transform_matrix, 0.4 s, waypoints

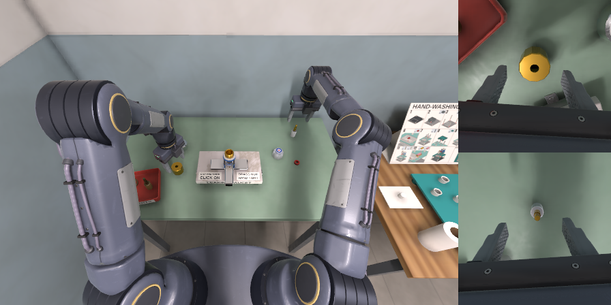R 691 -314 114, 12 0 -99, 0 -100 0, 72. L 487 218 62, 0 0 -100, 86 -51 0, 72. Base. Head 0 52. Camera 49 -1 693, 61 0 -79, 0 -100 0
right matrix: 0.993 -0.004 0.120 0.691 -0.004 -1.000 -0.001 -0.314 0.120 0.000 -0.993 0.114; gripper: 0.072
left matrix: 0.512 0.859 -0.002 0.487 0.859 -0.512 0.001 0.218 0.000 -0.002 -1.000 0.062; gripper: 0.072
base: 0.000 0.000 0.000
head: -0.002 0.907

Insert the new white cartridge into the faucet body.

right matrix: 0.993 -0.005 0.120 0.694 -0.005 -1.000 0.000 -0.318 0.120 0.000 -0.993 0.062; gripper: 0.034
head: -0.003 0.906
